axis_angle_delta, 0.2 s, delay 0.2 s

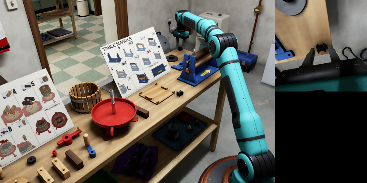R 894 -505 32, 0 0 -100, 100 -1 0, 44. Base. Camera -119 894 765, 61 -57 -55, -70 -71 -4

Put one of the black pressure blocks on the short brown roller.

position: 0.0 0.0 -0.6; rotation: 0.85 -0.52 0.00 0.5
base: 0.0 0.0 0.0
